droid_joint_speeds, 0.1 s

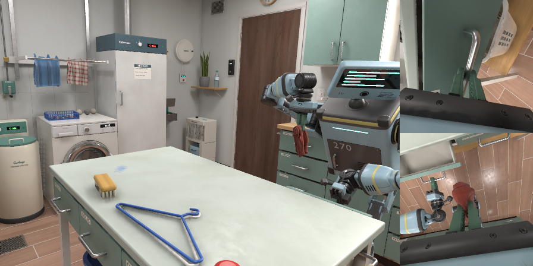R joints 147 23 -85 89 -66 105 -109, 488 -85 1083, -1 -1 -100, 0 -100 1, 8. L joints 106 28 -113 120 3 -90 21, 523 100 757, 86 1 -51, -51 -1 -86, 12. Torso joints 337. Base. Camera 1658 602 1300, -63 -75 -20, -77 64 3

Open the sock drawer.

[0.00, 0.00, 0.00, 0.01, 0.00, 0.00, 0.00, 0.92, -0.09, -0.01, -0.03, 0.20, -0.10, -0.24, 0.03, 1.00, 0.000, 0.000, 0.000, 0.00]
